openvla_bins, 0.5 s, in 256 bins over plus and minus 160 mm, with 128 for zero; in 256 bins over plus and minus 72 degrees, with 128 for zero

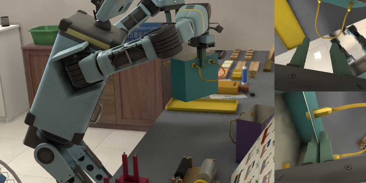R 261 -112 1703, 6 95 29, 57 20 -80, 3. L 164 -283 1834, 15 98 17, -81 21 -54, 40. Base. Camera 714, -5 -95 -29

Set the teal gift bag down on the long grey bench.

132 197 168 128 129 129 0 126 126 131 128 128 128 92 128 128 128
